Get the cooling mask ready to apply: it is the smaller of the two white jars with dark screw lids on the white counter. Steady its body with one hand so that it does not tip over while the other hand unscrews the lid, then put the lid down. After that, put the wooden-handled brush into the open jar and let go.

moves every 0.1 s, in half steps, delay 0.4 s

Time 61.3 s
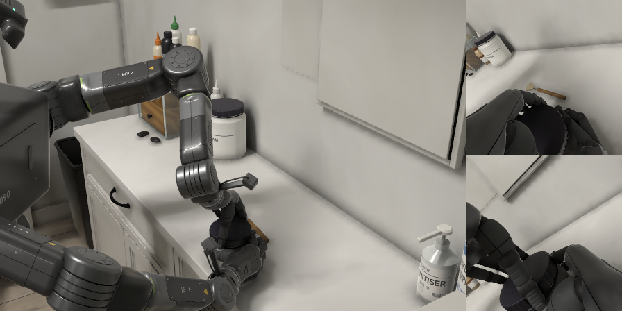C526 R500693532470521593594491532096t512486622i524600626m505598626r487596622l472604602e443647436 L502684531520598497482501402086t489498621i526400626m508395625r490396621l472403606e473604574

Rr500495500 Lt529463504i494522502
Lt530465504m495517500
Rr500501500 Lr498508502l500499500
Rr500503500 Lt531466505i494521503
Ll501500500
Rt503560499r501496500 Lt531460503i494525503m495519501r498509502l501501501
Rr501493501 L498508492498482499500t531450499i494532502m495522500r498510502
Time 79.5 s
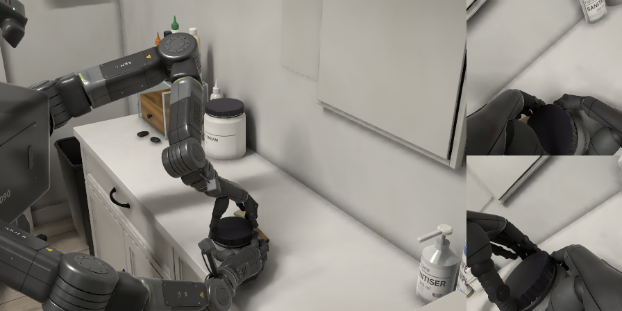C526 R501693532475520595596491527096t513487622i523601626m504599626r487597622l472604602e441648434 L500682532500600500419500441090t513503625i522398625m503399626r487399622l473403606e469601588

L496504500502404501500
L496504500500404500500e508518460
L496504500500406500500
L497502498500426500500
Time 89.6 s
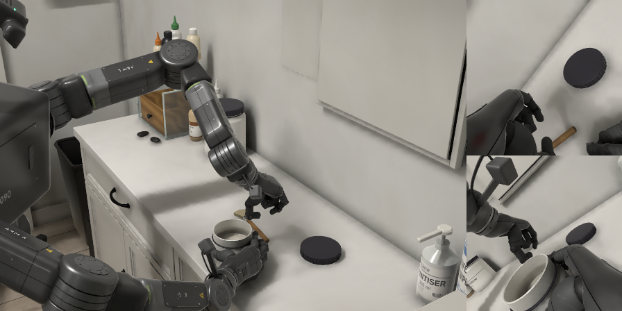C526 R501693532475520595596491527096t513487622i523600626m505599626r488599622l472604602e441649434 L519690556491598519410500456015t517474606i517432607m506457574r490460566l479461560e466607598

Rr500498500 L495534504e504520493
L497522501
L498508499
hold
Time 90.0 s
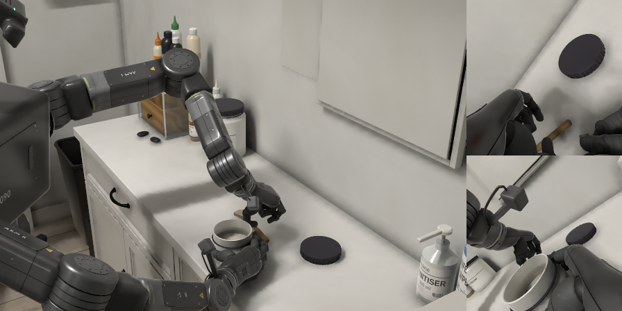C526 R501693532475520595596491527096t513487622i523600626m505598626r488596622l472604602e441649434 L517700558490598519410500456015t517474606i517432607m506457574r490460566l479461560e467615600

hold
hold
hold
L498498499
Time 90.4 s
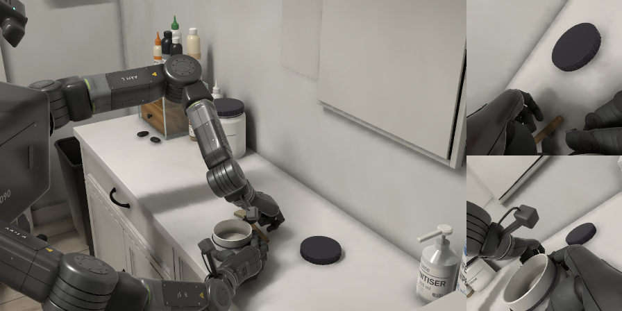C526 R501693532475520595596490527096t512487622i523600626m505598626r488597622l472604602e441649434 L517704559490598519410500456015t517474606i517432607m506457574r490460566l479461560e467616599

L498500499500498500500
Rt499556500m501485500r500498500 L498504499
L498504499
L498504499
Ri496474503r501500500 L498504499
L498504499
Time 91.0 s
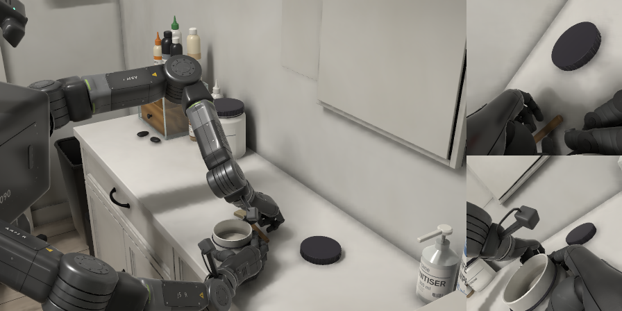C526 R501693532475520595596490527096t513487622i523600626m505598626r488597622l472604602e441649434 L517705559490598519411500455015t517474606i517432607m506457574r490460566l479461560e467616599

L498506499
R498498499500500500500t500556500r500497500 L498498499
hold
Rr500499500 Li500499501
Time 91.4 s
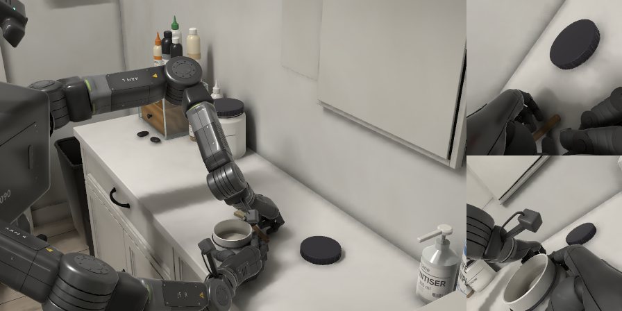C526 R501693532475520595596490527096t512487622i523600626m504598626r488597622l472604602e441648434 L517706559490598519411500455015t517474606i517432607m506457574r490460566l479461560e467617599

Rr500502500
hold
Ri497475503r500498500 Li499499501
Rr500494501 L498498499
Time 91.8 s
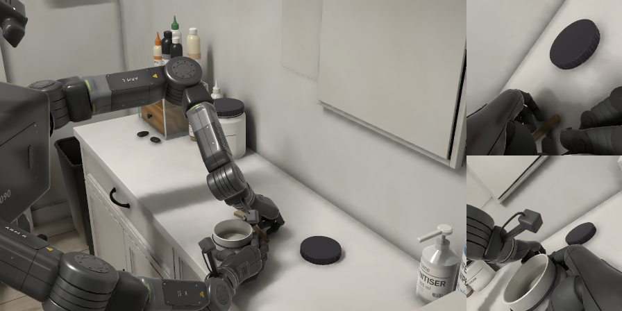C526 R501693532475521595596491527096t512487622i522600626m504598626r488597622l472604602e441648434 L517706559490598519410500455015t517474606i517432607m506457574r490460566l479461560e467617599

Rr500496501
Rr500501500 L498496499t500497500i500502501
Rr500499500 L498496499498500499500t500495500i500505500
Rr500496500 Li501505500
Li501505500
Rr499500500 Lt501498500i501505500
Rr500502500 Li500505500
Lt500498500i500505500
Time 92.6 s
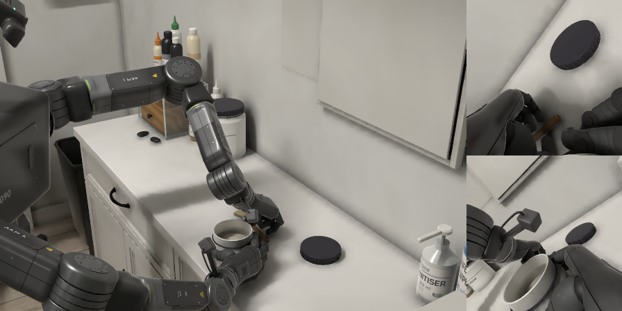C526 R501693532475521595596491527096t512487622i522600626m504598626r488597622l472604602e441648434 L517706559491598518410500455009t517471606i518436608m506457574r490460566l479461560e467617599

Rr500497500 Lt500497500i501505500
Rr500494501 Lt500496500i501505500
Rt501556500i498474503r500497500 Lt500496500i500503500
Rr500502500 Lt500499498i500502498
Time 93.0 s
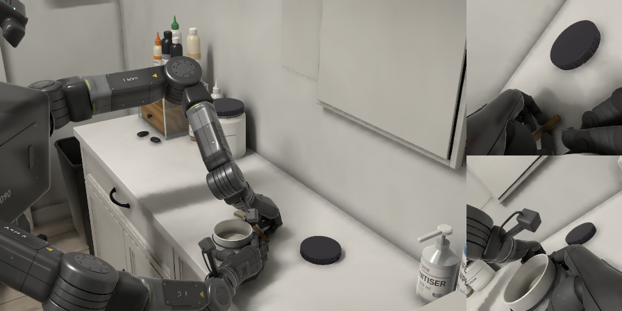C526 R501693532475521595596491527096t512487622i522600626m504598626r488598622l472604602e441648434 L517705559491598518410500455004t518468607i518441608m506457574r490460566l479461560e467617599

Rr500501500 Lt500497497i500504497m500500498r500500498l500500498
Lt501495497i501506496m501500497r500500497
Rr500495501 Lm501500497l501500497
Lt500494498i501507497m500500497r500500497
Lt500494498m500500497r500500497l501499497
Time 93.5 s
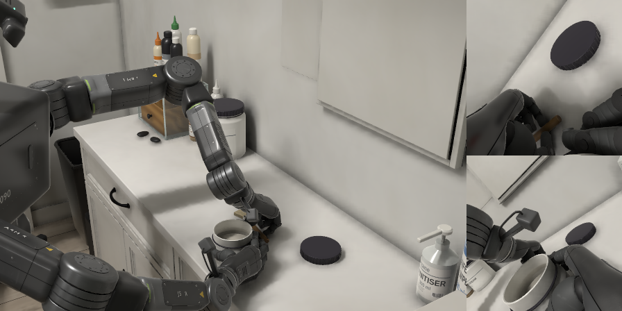C526 R501693532475521595596491527096t512487622i523600626m504598626r488598622l472604602e441648434 L517705559491598518410500455001t517466606i519444608m506457574r490460566l479461560e467617599

Lm500500497r500500497
Lm500500497r500500497l500500498
L498490499m500500497r500500497l500500498
L498478496
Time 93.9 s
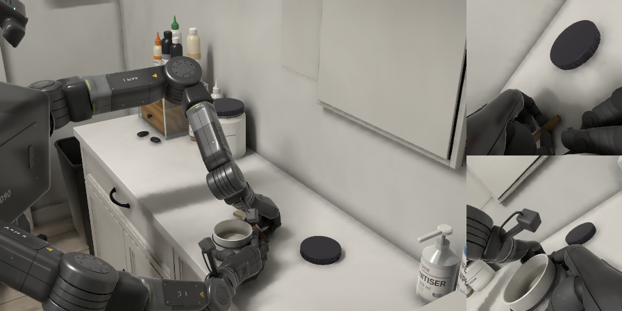C526 R501693532475521595596491527096t512487622i523600626m504598626r487596622l472604602e441648434 L517706559491598518410500455000t518466606i519444608m506457570r490460562l479461556e467617599

L499460494499500497500t501494497m500500497r500499498l500499498
L498444492498498496500
L495424485492496495500
L494410475488494493500m500499499r499499499l500499499
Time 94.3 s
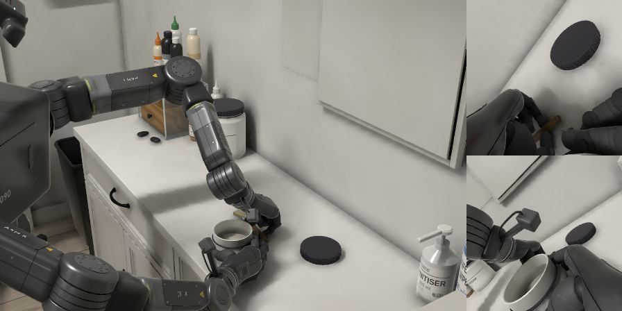C526 R501693532475521595596491527096t512487622i523600626m504598626r487596622l472604602e441648434 L517705558491598518411500455000t517466606i519444608m507457566r491460559l479460553e467616599

L495408464484492488500
L494414454479490484500
L494424449474488481500m500499499r500499499
L494434446474486481500
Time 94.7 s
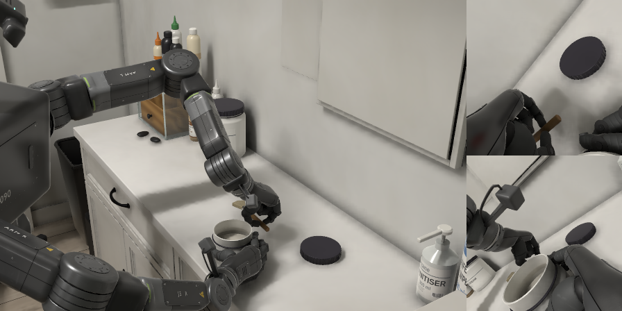C526 R501693532475521595596491527096t512487622i523600626m504598626r487596622l472604602e441648434 L517692556494599514411501454000t518466606i519444608m507457564r491459557l479459552e465610603

L492442445474486481500e501480491
L490444444474488481500
L490442444472488480500
Rt502556500r500497500 L492444445472486480500
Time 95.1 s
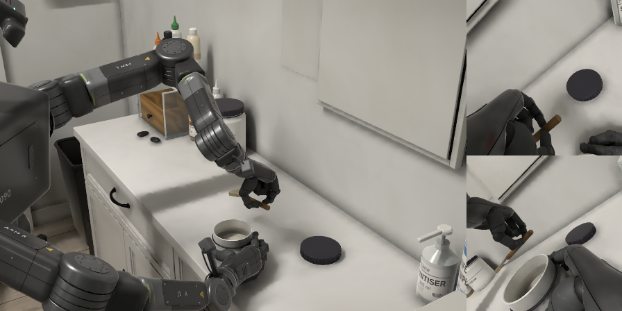C526 R501693532475521595596491527096t512487622i523600626m504598626r487596622l472604602e441648434 L516675546505600498416503447001t518466606i519444608m507455563r490458556l478458551e463605604

L492444445472486480500
L492444445474486481500
Rr500499500 L493448448476488482500
L494456454479490484500
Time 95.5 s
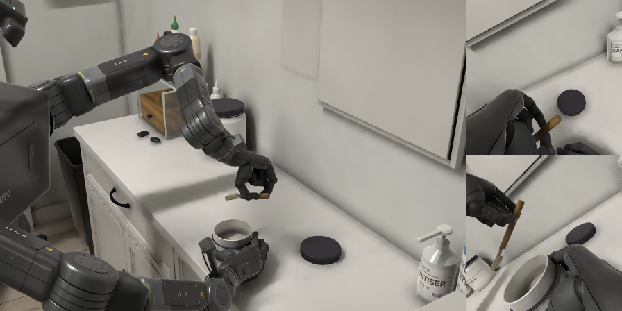C526 R501693532475521595596491527096t512487622i523600626m504598626r487596622l472604602e441648434 L515663534520596480422503438001t518466606i519444608m507455562r490458556l478458551e464602601

L495466466484492488500
L497478479491496492500
L496488491
L497496498498500499500
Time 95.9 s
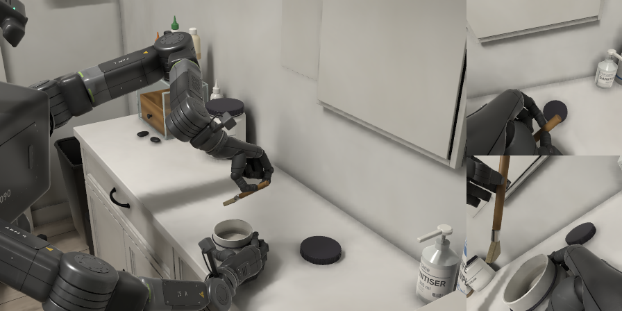C526 R501693532475521595596491527096t512487622i523600626m504598626r487597622l472604602e441648434 L515652522535587465428501430001t518466606i519444608m507455562r490458556l478458551e466600597

hold
hold
L496508500
L494520501
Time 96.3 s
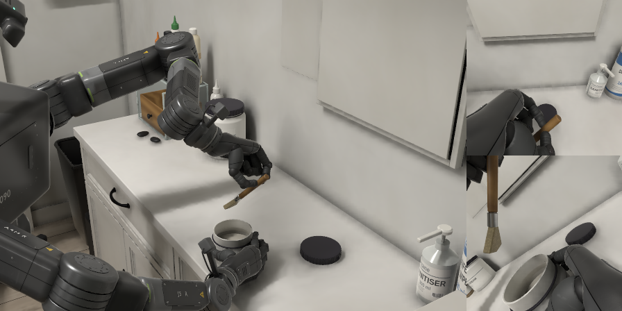C526 R501693532475521595596491527096t512487622i523600626m504598626r487597622l472604602e441648434 L515648518540583461430500428001t518466606i519444608m507455562r490458556l478458551e466600595

L492538505498500499500
L490552508
L487562509499500497500
L487564509498500496500e504528500
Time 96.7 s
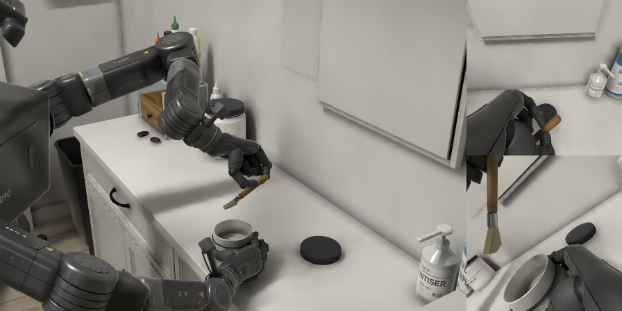C526 R501693532475521595596491527096t512487622i523600626m504598626r487597622l472604602e441648434 L514650519540583461430500428001t518466606i519444608m507455562r490458556l478458551e466601596

L487562509
L489558507498498499500
L489548507498498499500
L490538505
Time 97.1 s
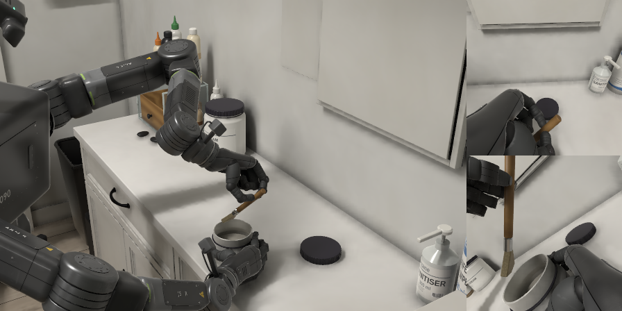C526 R501693532475521595596491527096t512487622i523600626m504598626r487597622l472604602e441648434 L513662520541582460430500428001t518466606i519444608m507455562r490458556l478458551e467607597

L492528505
L492524505
L492520505
L493516503
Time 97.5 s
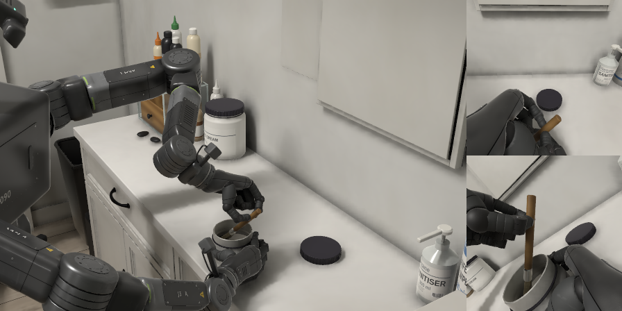C526 R501693532475521595596491527096t513487622i523600626m504598626r487597622l472604602e441648434 L511673522543581459431500428001t518466606i519444608m507455562r490458556l478458551e468613597

hold
L498500499
hold
hold
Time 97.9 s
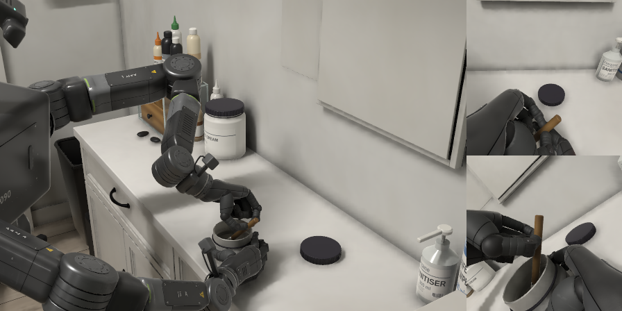C526 R501693532475521595596491527096t512487622i523600626m504598626r487597622l472604602e441648434 L510679523543581459431500428001t518466606i519444608m507455562r490458556l478458551e468615598

Lt500497499i501504498
Lt499500500i500501500
Lt500501500i500499500
Lt500502500i500498500
Lt501503500i500498499
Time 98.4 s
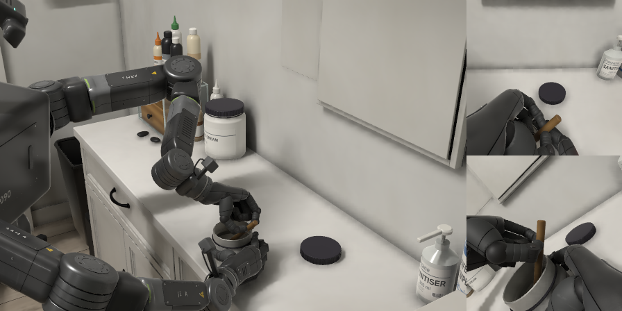C526 R501693532475521595596491527096t513487622i523600626m504598626r487597622l472604602e441648434 L510680523543581459431500428001t518466606i519444608m507455562r490458556l478458551e468616598

Lt500503500i499497499
Lt500508501i499490499m500501504r500500503l500501501
Lt499507500i499490500m500501506r500501504l500502505
Lt499504500m500500506r500503505l500501504
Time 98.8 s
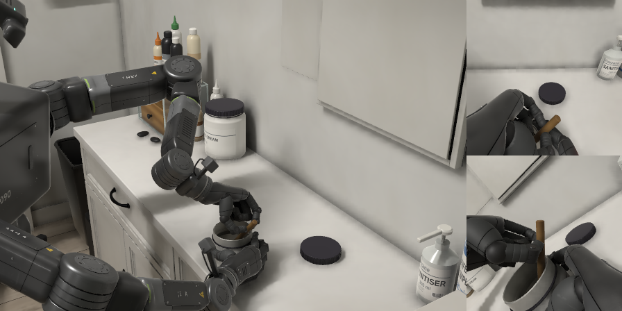C526 R501693532475521595596491527096t513487622i523600626m504598626r487597622l472604602e441648434 L510679523543581459431500428005t518468606i518442608m507455562r490458556l478458551e468616598

Lt500500499m500500506r500501505l500501503
L496492500t500502500i500496500m500500505r500500504l500500502
L492482505m500501504r500499503
L490464508m500500503r500500502l501500502
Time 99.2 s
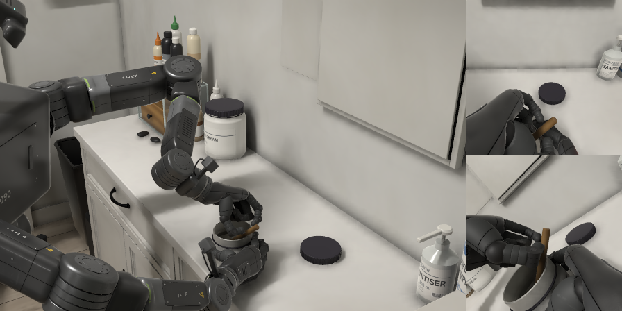C526 R501693532475521595596491527096t513487622i523600626m504598626r487597622l472604602e441648434 L510679523543581459431500428017t517476607i517432608m507456568r490459560l478460555e468616598

L491444506r500500502
L499430497l500500502
L513424482
L520432475l500500501e502464485
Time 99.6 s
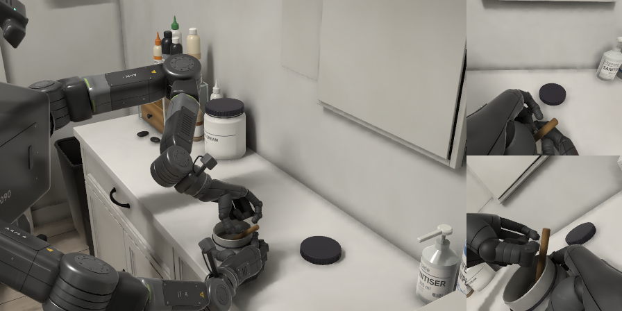C526 R501693532475521595596491527096t513487622i523600626m504598626r487597622l472604602e441648434 L509676524543581459431500428020t517477607i517428608m507457574r490459565l478460557e467614599

L517450480e501468487
L509470489l501501501
hold
hold
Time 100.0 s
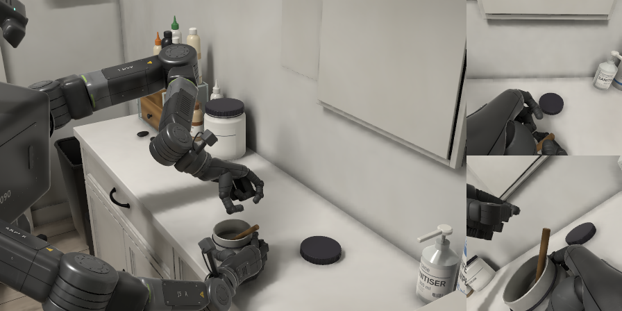C526 R501693532475521595596491527096t512487622i523600626m504598626r487597622l472604602e441648434 L511662522542581459431500428021t517478607i517428608m507456574r490459566l478460559e466607599

hold
Lt500501501i499499502
Lt501505508i499492510m499499511r500502505l500500501
Lt502517516i501480517m498490532r499501523l501503513
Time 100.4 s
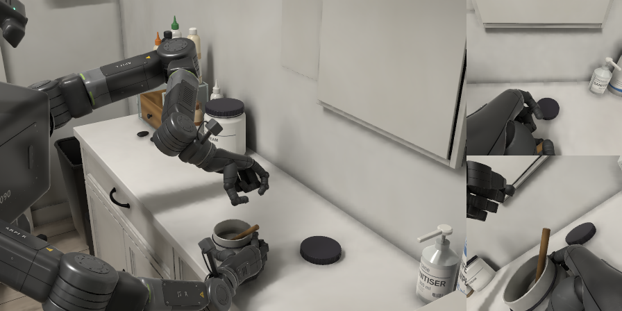C526 R501693532475521595596491527096t513487622i523600626m504598626r487597622l472604602e441648434 L512658521542581459431500428021t517478607i517428608m507456574r490459566l479461560e466604598

Lt499528515i502473513m498461546r497473550l499491537
Lt500527508i504480506m498441537r497439549l493458546
Lt497518500i504491500m500456517r499440529l491437528
Li503495499m500476502r500460504l494449506
Li501496499m500490499r500484498l499473493
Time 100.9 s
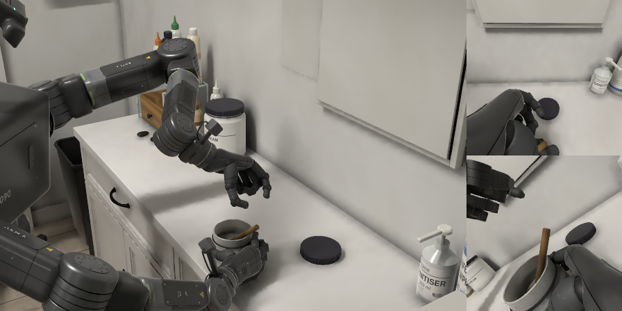C526 R501693532475521595596491527096t512487622i523600626m504598626r487597622l472604602e441648434 L512658521542581459431500428054t518494623i517407625m505445608r489459594l480464577e466604598

Ll501490495
hold
Rt501531504i498486502m501492500r500499500 L497498498
Rt500503501i500499500m500499500r500499500 L496500500502498504500
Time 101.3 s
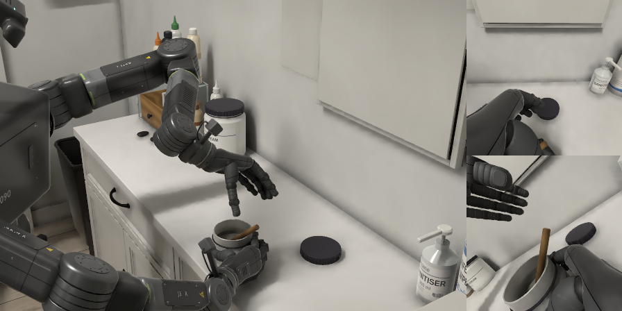C526 R501693532475521595596491527096t512487622i523600626m504598626r487597622l472604602e441648434 L512658521542581459431500428096t516512623i521395624m504397625r488396622l471400605e466604598

Rt500499500i500501500m500501500r500501500l500501499 L491502504508494510500
Rt499499500i500501500m500502501r500502500l500502499 L487504509511488516500
Rt499500500i500503499m500503500r500503500l500503498 L483508513515484521500
Ri500503499m500503500r500504500l500503498 L480510513517482525500
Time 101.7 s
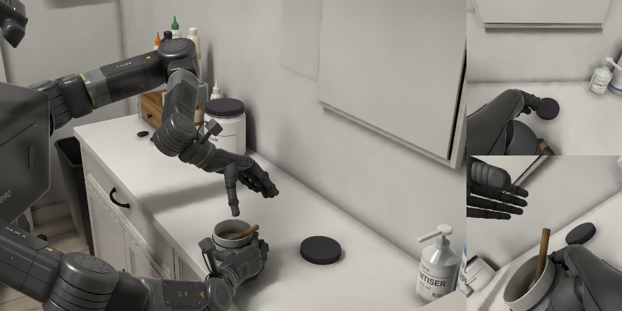C526 R501693532475521595596491527096t513486622i523600626m504599626r487597622l472604602e441648434 L512659521542581460431499427096t515512623i521394624m504394625r487394622l473397603e466604598

R498496499t500496498i499510495m500509497r500512498l500508494 L479510515518482528500
Rt501490494i499515491m500514493r500516494l499512491 L480510516518482528500
Rt507487491i499516490m500515492r500514493l498513488 L480512516518482528500
Rt504492494i499511493m500512493r500510494 L480514516519482526500e507482462
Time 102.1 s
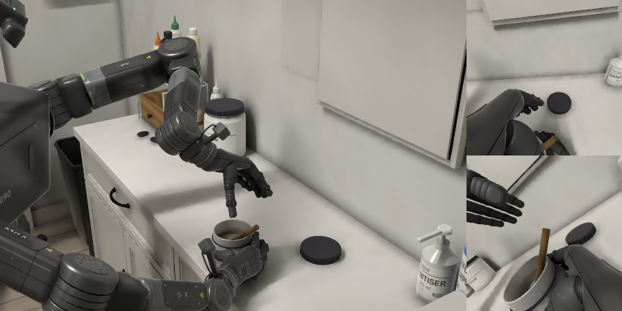C526 R501693532475520595596491527096t513483621i523603625m504602626r487600622l472607600e441648434 L509661524533590472440498420096t515512623i521394624m504394625r487394622l472397603e468603593

Rt500497498i499504498r500508495l500503497 L480512516519482526500e505474463
Rt500502501i499501500m500503498l501499501 L481508514517482525500e503472462
R499496494t498502500l501497503 L483508513515486521500e501476468
R502498482t499502500l501497503 L487506509509490515500e499480478
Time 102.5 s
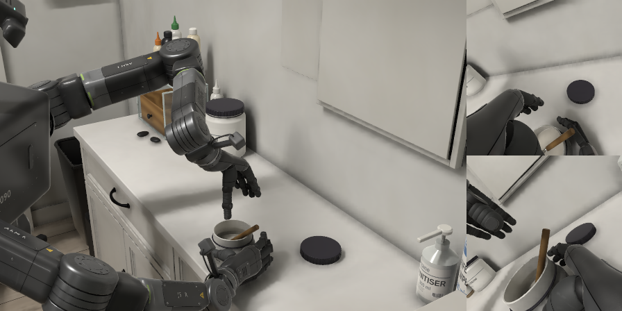C526 R501693532475520595596491527096t518470614i522620615m504618618r487617615l470621588e441648434 L504665529516598488451497413096t515512623i521394624m504394625r487394622l472397603e470601587

R507494462l501498503 L492502505505494508500e500488486
R513490442 L497498501502498504500e500496493
R517478428 L498498499
R518460424
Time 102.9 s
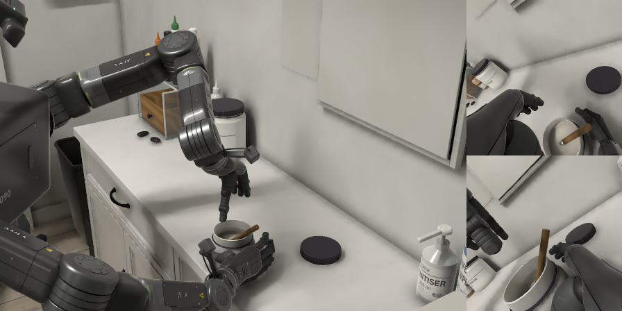C526 R501693530475520595596490527096t516472614i521621615m504621616r487622612l471619590e441648434 L501667532502600499461500408096t515512623i521394624m504394625r487394622l472397603e470595581

R518442426
R516432434
R514436445
R507454462
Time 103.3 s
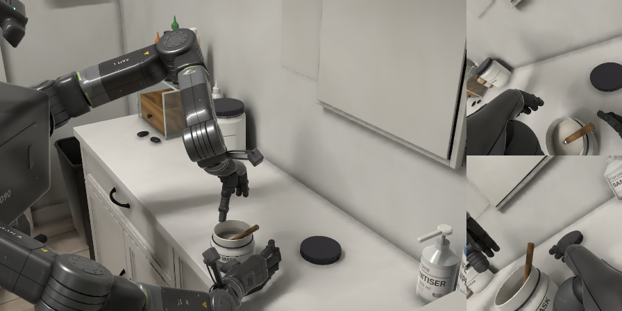C526 R505689517475520595596491527096t515473614i521621615m504621616r487622612l472617593e440643426 L501667532500600500462500408096t515512623i521394624m504394625r487394622l472397603e470595580

R504474479
R500488493
hold
hold
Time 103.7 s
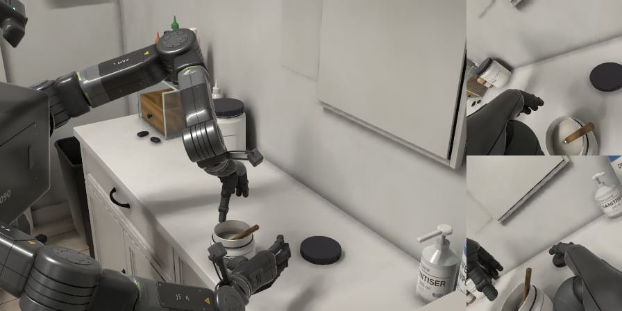C526 R508677505475520595596490527096t515473614i521621615m504621616r487622612l472616593e439633418 L500667532500600500462500408096t515512623i521394624m504394625r487394622l472397603e470595580

hold
hold
hold
R497498501
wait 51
L497508501500504500500
L496522500500508500500
L494542501500516500500
L496554502500520500500
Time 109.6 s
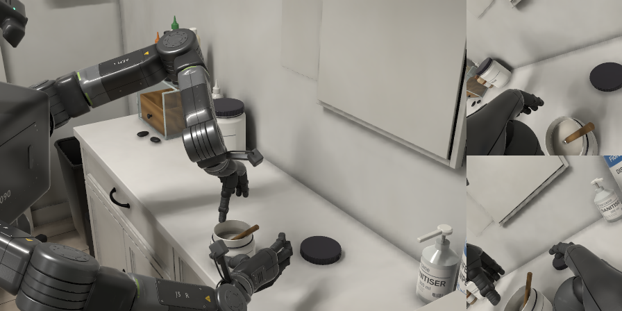C526 R508675504475520595596491527096t515473614i521621615m504621616r487622612l472616593e439632418 L500667532500600500462500408096t515512623i521394624m504394625r487394622l472397603e470595580

L495556504500518500500
L496550502500512500500
L496538500
L497526501
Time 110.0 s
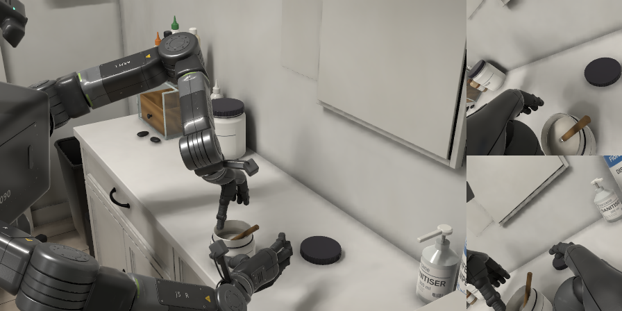C526 R508675504475520595596491527096t515473614i521621615m504621616r487622612l472616593e439632418 L500675532500600500453500412096t515512623i521394624m504394625r487394622l472397603e471599581

L498514499
hold
hold
Lt500492502i500503501m500504500r500502500l500503502
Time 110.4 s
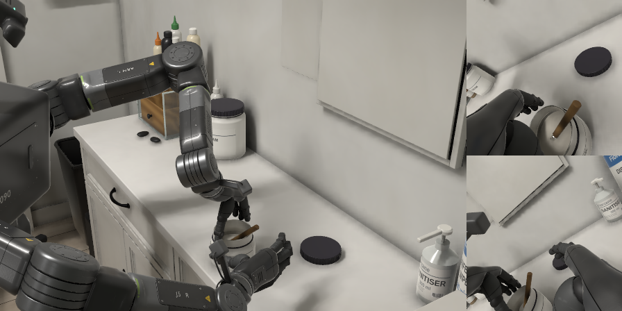C526 R508675504475520595596491527096t515473614i521621615m504621616r487622612l472616593e439632418 L500684533500600500448500415096t515512623i521394624m504394625r487394622l472397603e472603580

Lt500486501i500508501m500509500r500508500l500507504
Lt500484501i500511501m500513500r500511500l500510505
Li500510500m500513500r500511500l500509504
Lt500491501i500505501m500502500r500505500l500501501
Lt501468500i500514503m500505501
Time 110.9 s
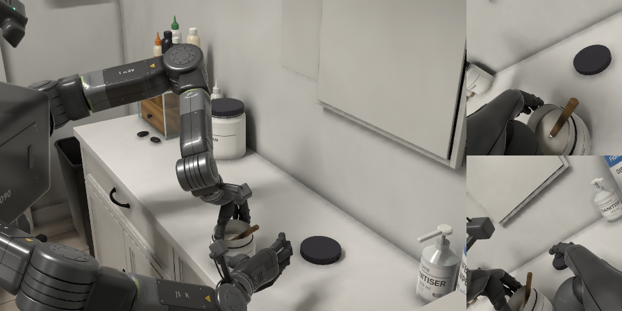C526 R508675504475520595596491527096t515473614i521621615m504621616r487622612l472616593e439632418 L500685533500600500448500415096t515508624i521396625m504396625r487395622l473399604e472604580

Lt503448492i499525502m500511500
Lt504444488i499531501m500516499
Li499534500m500518499r500501500l500499500
Lm501519499
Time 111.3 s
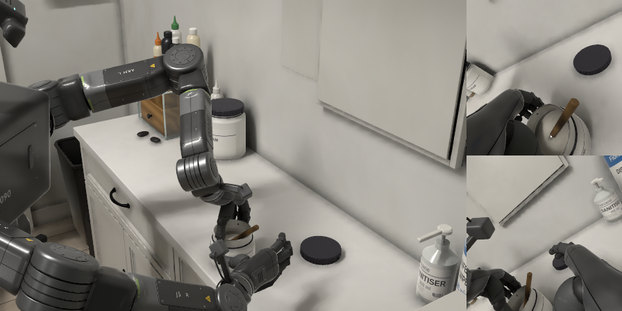C526 R508675504475520595596491527096t515473614i521621615m504621616r487622612l472616593e439632418 L500685533500600500448500415083t515501624i521402625m504404625r487407622l472408608e472604580

hold
L497498501501500498500
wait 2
L499486502
L498472503
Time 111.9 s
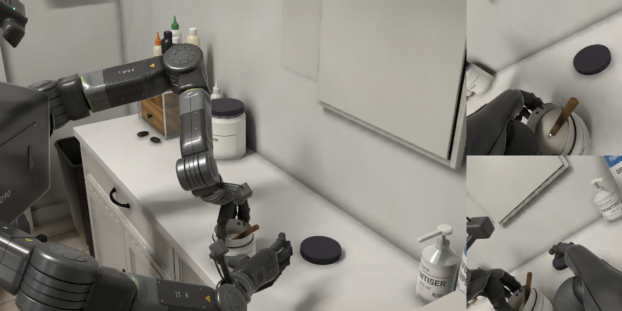C526 R508675504475520595596491527096t515473614i521621615m504621616r487622612l472616593e439632418 L499685532500600500448500415080t516497625i521401625m504402625r487407622l473406608e472604580

L500454514
L502450534501502498500
L504462569500504500500
L506482596500506500500
L507492609e458496596
